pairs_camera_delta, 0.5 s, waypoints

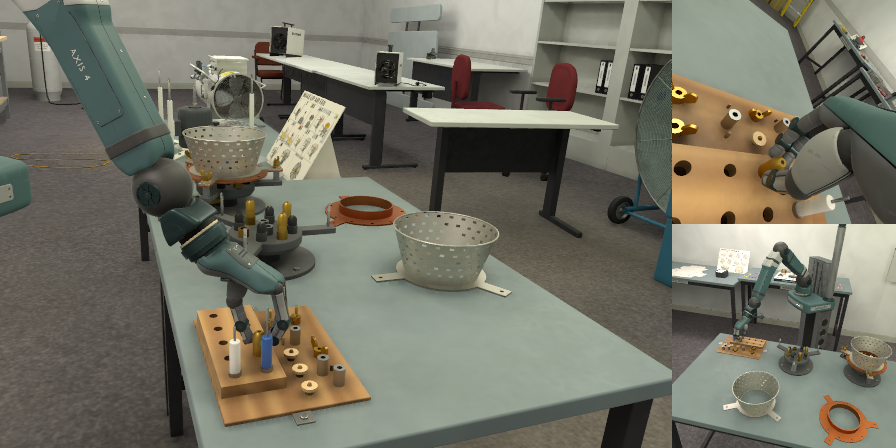R -105 152 820, 1 95 31, 97 6 -22, 13, tips 16 31 125, 24 60 125, 6 59 126. Base. Camera 459, 5 -94 -32

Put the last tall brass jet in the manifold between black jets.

position x=+0 y=-11 z=-3 rotation rx=+0.1 ry=+0.0 rz=+0.0 grip=-13 thumb thumb_x=+1 thumb_y=+17 thumb_z=-6 index index_x=-1 index_y=-8 index_z=-3 middle middle_x=-1 middle_y=-9 middle_z=-4 | base forward=-1 left=+0 turn_left=+0.0
